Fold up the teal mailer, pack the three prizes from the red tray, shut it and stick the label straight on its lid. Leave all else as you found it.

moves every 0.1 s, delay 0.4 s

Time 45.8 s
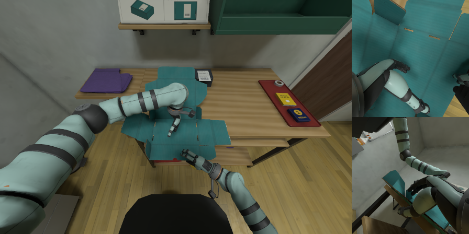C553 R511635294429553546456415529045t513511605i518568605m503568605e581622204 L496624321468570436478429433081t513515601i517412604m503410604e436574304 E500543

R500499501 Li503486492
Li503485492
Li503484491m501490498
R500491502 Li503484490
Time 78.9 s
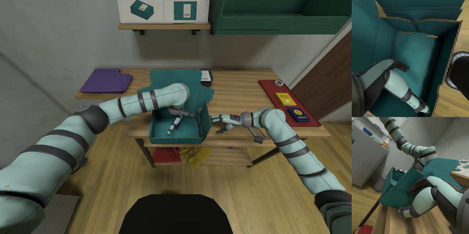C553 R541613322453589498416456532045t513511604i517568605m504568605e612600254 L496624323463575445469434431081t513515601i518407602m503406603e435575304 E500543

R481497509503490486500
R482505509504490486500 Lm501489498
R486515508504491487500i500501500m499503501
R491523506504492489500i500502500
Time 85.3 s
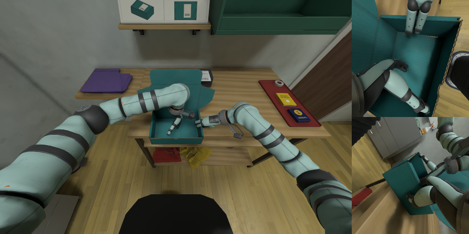C553 R533627330484594531401483499003t515547599i518562605m504563605e605602263 L496624323463575445469434431081t513515601i518403599m503406603e436575303 E500543

Li500503502
hold
R501496500500500503500 Li500504502
R501496500500500504500
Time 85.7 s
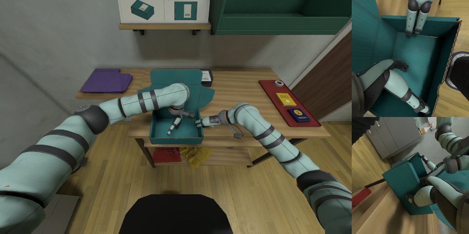C553 R533627330484594531401483500003t515547599i518562605m504563605e605602263 L496624323464575445469434431081t513515601i518404601m503406604e436575303 E500543

R501496500500499505500 Li500505502
R502495500500499506500
R502495500500500506500 Li500506502
Rt504520485i499481494
Li500507502m499489496
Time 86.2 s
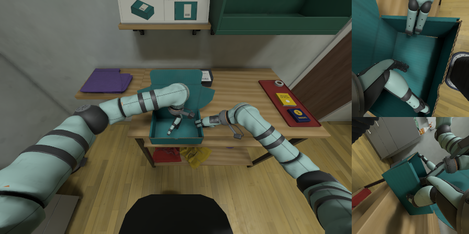C553 R533627330483594531402482500003t515547599i518562605m504563605e605603262 L496624323464575445469434431081t513515601i518404601m503406604e436575303 E500543

hold
hold
hold
Li500499500
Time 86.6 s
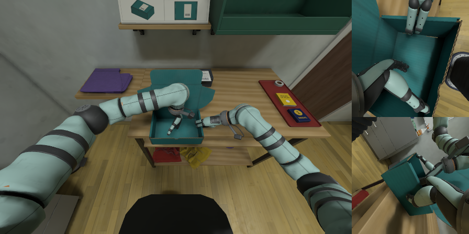C553 R533627330480593531402479501003t515546599i518561605m504563605e605603261 L496624323464575445469434431081t513515601i518405601m504406604e436575303 E500543

hold
R501495500500499505500 Li500498500m498488499
R501495500500499506500 Li500497499m497488499
R502495500500499507500 Li500496499
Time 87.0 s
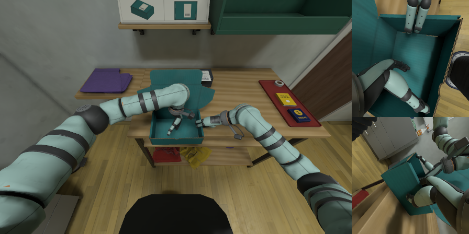C553 R533627330480593531402479500003t515546599i519561605m504563605e605603261 L496625323463574444469434432081t513515601i518411603m504407602e436575303 E500543

R502495500500499507500 Li499496498
Li499496498
Rt504522484i498483496m500491497 Li499496498
Li500496498m496488499
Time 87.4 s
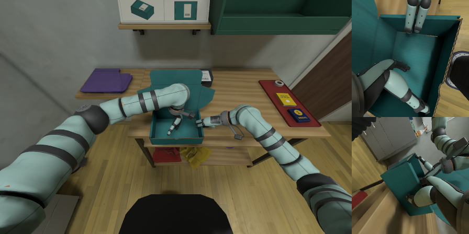C553 R533627330477592531403475500003t515546599i518561604m504562605e605604260 L496625323463574444469434432081t513515601i518410603m504406602e436575303 E500543

hold
Li500496499
hold
R501496500500499502500t503519487i500484496m500492497 Lm495488498
R500500500500499496500t503516490i500488498m500494498 Li501497499
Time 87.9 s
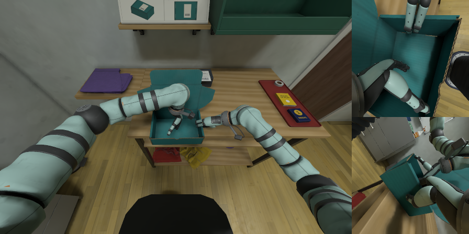C553 R533627330475592531403474500003t515545599i517561604m504562605e605604260 L496624323463575445469434432081t513515601i517407602m504406603e436575303 E500543

R499505500500499488500t502513492i500490498m500495498 Lm495488497
R499510500500499484500t502511493i499491498m500495498
R498515501500499483500t502509495m500495498e494498513 Li501499499
R498518501500500489500t501505498i500488498e492504506
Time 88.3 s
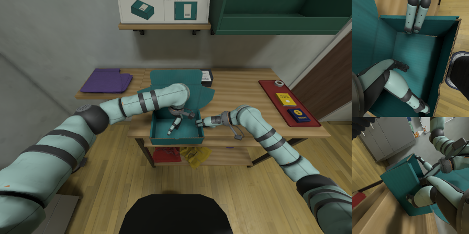C553 R533627330477592531403476500003t515545599i518561604m504562605e605603261 L496624323463575445469434432081t513515601i517406602m504406604e436575303 E500543

R498518501t502504498i501488498 Li502500499
R499517501499500498500t502506497i501490498m500496499 Lm497489497
R500519501t502506498m500496500 Li502501499
R501518501 Li501501500
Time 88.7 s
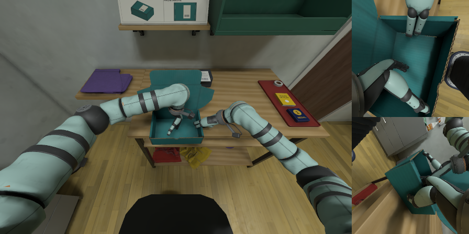C553 R533630331498595531400498499004t513547598i517563605m503564604e604601267 L496624324463575445469434431081t513515601i517405601m503405603e436575304 E500543

Li500501501m497490498
Rm500496499
R501516502t502508496i500491498 Li499501501m497491499
R501509502
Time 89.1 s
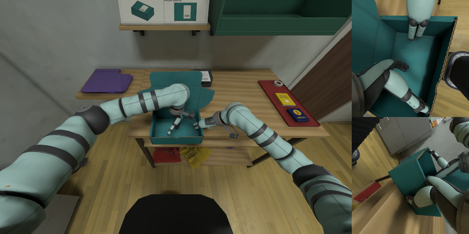C553 R533632332498595530400498500005t512544600i517561604m503562604e603602268 L496625324463575445469434432081t513515601i519406601m503405602e436575305 E500543

R501503502 Lm498491499
R501502502
Li499500500
Li498499500
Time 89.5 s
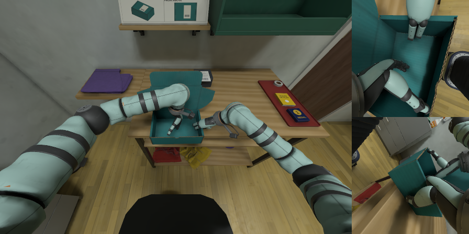C553 R533632331498596529400498500005t512544601i517561604m503562604e603601268 L496625324463575445469434432081t513515601i519406602m503405602e436575305 E500543

Rt501507497
L495507497i498499500
L497505498498500502500
L499502498500500500500i499498499
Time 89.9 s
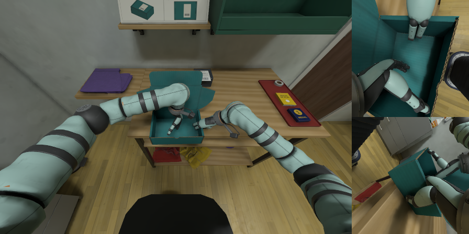C553 R533631331499595530400499499005t513544600i518561604m503562604e604601267 L496624323463575445469434432081t513515601i519408602m503406603e436575304 E500543

L499501499500500500500
Li501500500
Rt501508496 Lm499490497
Lm500490497
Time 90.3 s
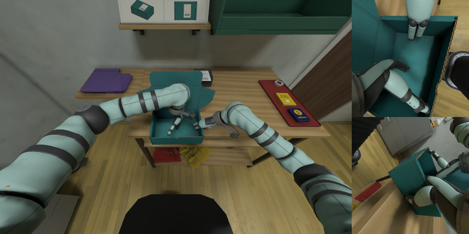C553 R533631330499595530400499499005t513544601i518561604m503562604e604601267 L497624323463576446468435431081t513515601i517407602m502406604e436575304 E500543

hold
B500495500
B500486500
Rm500495499 Lm501490496 B500476500
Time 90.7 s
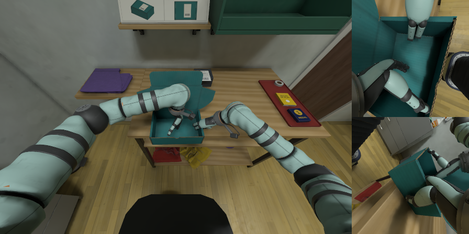C553 R533631330499595530400499499005t513544601i518561604m503562604e604601267 L497624323463576446468435431081t513515601i518407602m502406604e436575304 E500543

R506503500 B500466500
Rt501507497 B500457500
Lm503492497 B500450501
B500444501
